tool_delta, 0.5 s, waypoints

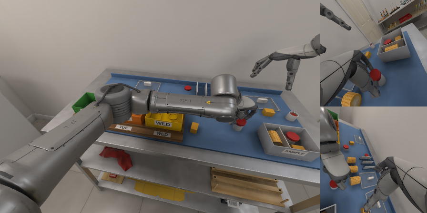R 421 282 459, 0 100 0, -57 0 82, 104, tips 9 -10 133, 25 112 135, 6 113 135, -11 113 131. L 336 438 390, 14 99 5, -94 15 -31, 23, tips 15 -24 122, 17 -77 123, 7 -48 69, -11 -45 62. Base. Head 0 42. Camera 495, 0 67 74, 100 0 0

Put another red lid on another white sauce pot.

R500500500t500500500i500500500m500500500r500500500 L501503505517501501485t500496499i500504499m500500500r500500500 B500500500
